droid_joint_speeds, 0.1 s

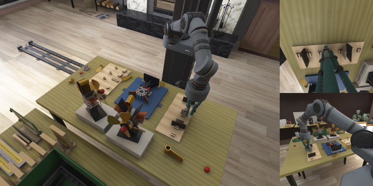R joints -2 -35 52 67 -20 72 -113, 588 290 40, 0 -1 -100, 76 65 0, 19. Torso joints 711. Base. Camera 1177 339 745, -59 -35 -73, -52 85 1

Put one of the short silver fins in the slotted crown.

[0.06, -0.05, -0.03, 0.07, 0.06, -0.09, 0.02, 0.85, 0.000, 0.000, 0.000, 0.00]
